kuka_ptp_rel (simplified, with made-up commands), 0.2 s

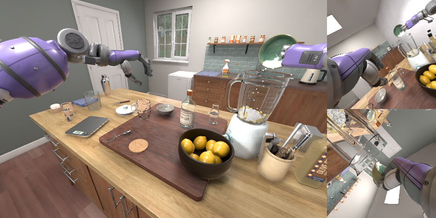R joints 120 73 -78 93 52 -23 -58, 649 -433 454, 84 -52 12, 53 84 -7, 0, tips 17 39 124, 20 54 126, 4 52 125, -12 56 122. L joints 118 43 -72 76 117 -47 -27, 635 92 377, 33 -46 -83, -48 67 -56, 34, tips 15 -22 124, 21 -71 125, 4 -71 125, -12 -72 122. Torso joints 469. Head 2 26. Camera 160 3 479, 90 3 -44, 4 -100 0

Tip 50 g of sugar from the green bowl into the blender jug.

R: PTP_REL {A1 1.24, A2 -0.54, A3 -0.28, A4 -1.34, A5 5.06, A6 -1.72, A7 -1.15}
L: GRIP(33.9)
